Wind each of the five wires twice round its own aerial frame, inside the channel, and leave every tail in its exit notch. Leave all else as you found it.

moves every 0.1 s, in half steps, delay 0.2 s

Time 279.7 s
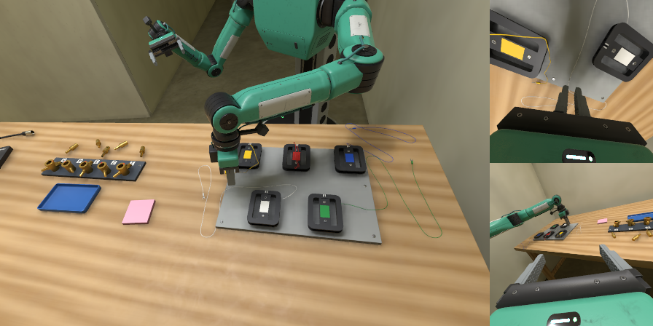C547 R408599492534516407406514467110e432659588 L469634353493600493511494401013e556584398

L501520502502500499500
L501516502
L499514503
L501514502
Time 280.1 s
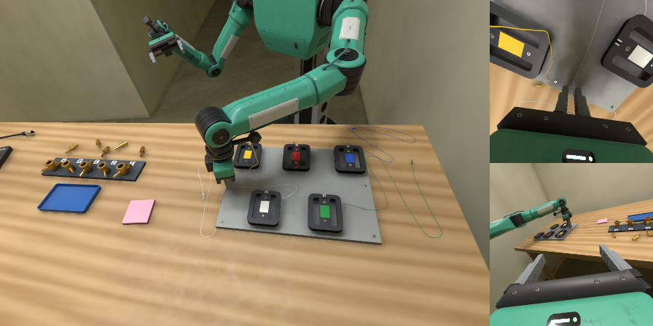C547 R408599492535516407406513467110e432659588 L468640354499600500512501401013e549586400

hold
L503502501
hold
L503502501500500500487
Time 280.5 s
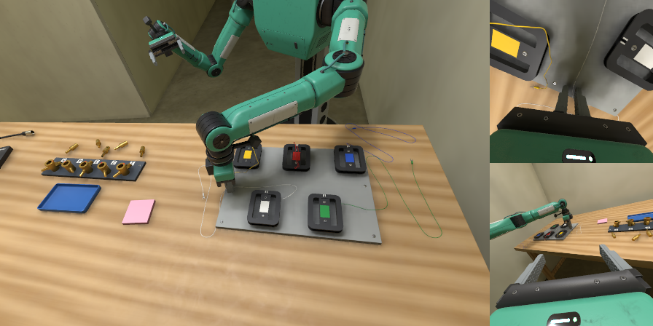C547 R408599492534516407406513467110e432659588 L468643354499600500512500401012e549587400

hold
hold
hold
hold
hold
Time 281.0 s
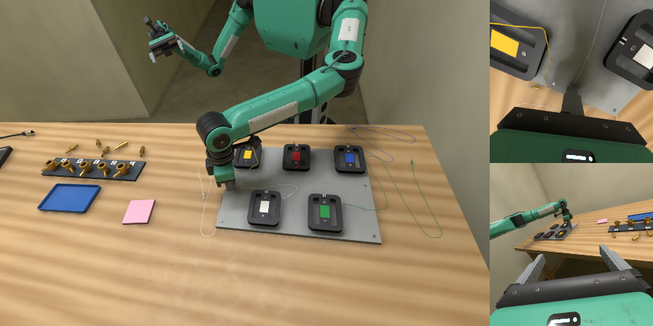C547 R408599492535516407406514467110e432659588 L468643354499600500512500401000e549587400

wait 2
L496482508500510500500
L484464513500520500500
L471458517498522501500
L464468522500520500500
L458480523500518500500
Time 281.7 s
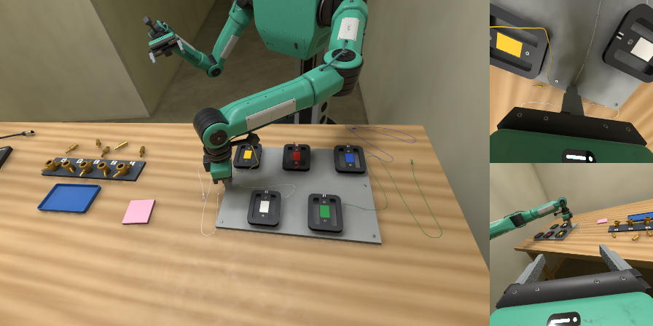C547 R408599492535516407406514467110e432659588 L466639355499600500504500400000e548585401

L453490524500516500500
L453496524498516501500
L453496524498516501500
L455496526500518500500
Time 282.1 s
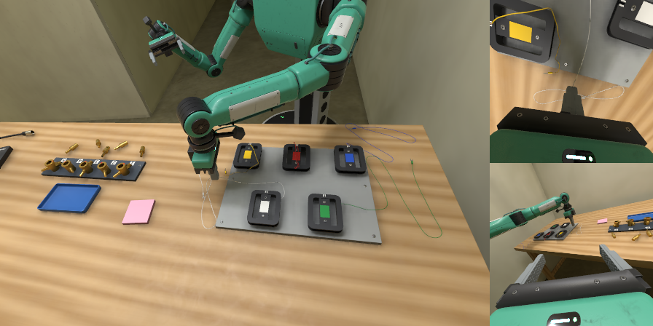C547 R408599492535516407406513467110e432659588 L456635359499600500490500401000e538583404

L456498524500520500500
L469498518498520501500
L482498512498518501500
L494496506498510501500
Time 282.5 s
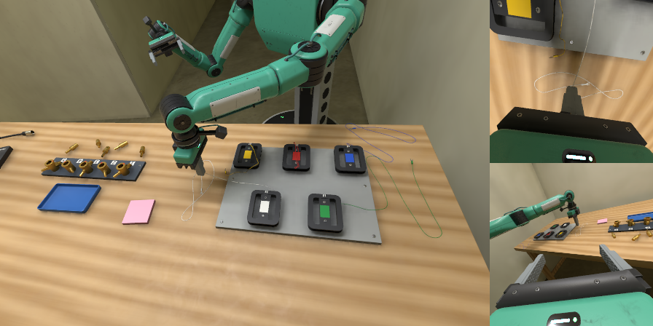C547 R408599492535516407406514467110e432659588 L446635364499600501476500403000e527582411

hold
L503498501
hold
hold
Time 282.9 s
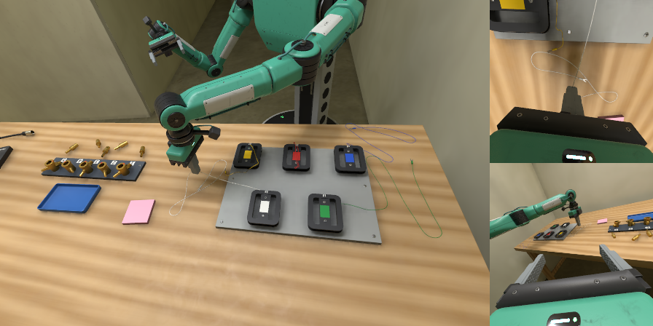C547 R408599492535516407406514467110e432659588 L443635366498600500468499405000e525582412

hold
hold
hold
L501498504
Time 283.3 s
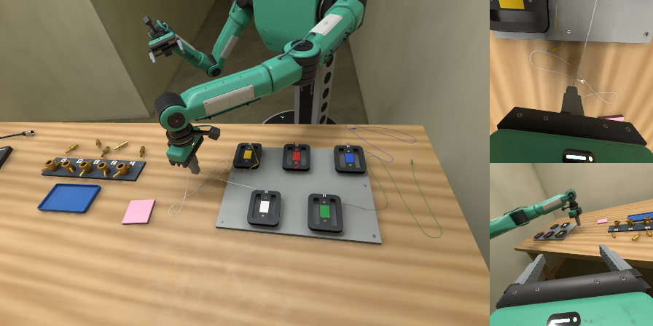C547 R408599492535516407406514467110e432659588 L443635365498600500468499405000e525582412

L494498506499500503500
L492498506
L493498507498500501500
L489496509497500502500
